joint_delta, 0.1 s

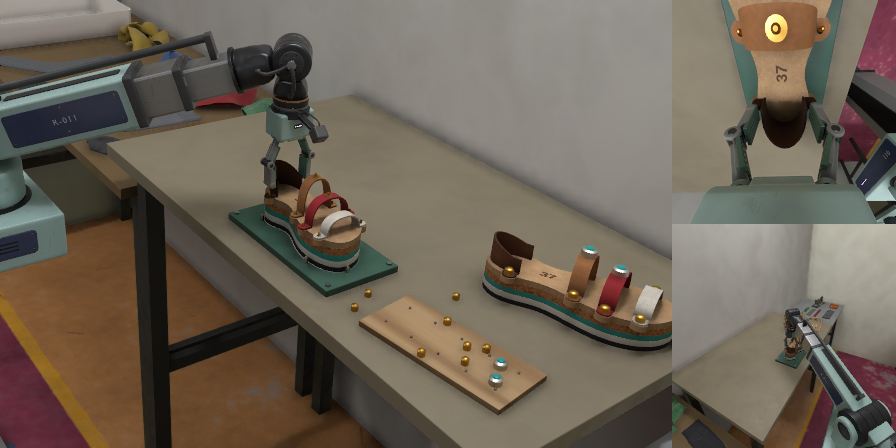R joints 37 108 64 64 0 -108 52, 498 -338 106, 0 0 -100, -100 -1 0, 65. Torso joints 701. Base. Camera -331 -1505 795, 56 68 -48, 80 -60 7

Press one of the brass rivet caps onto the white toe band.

R501526505505500473497500 B500500500
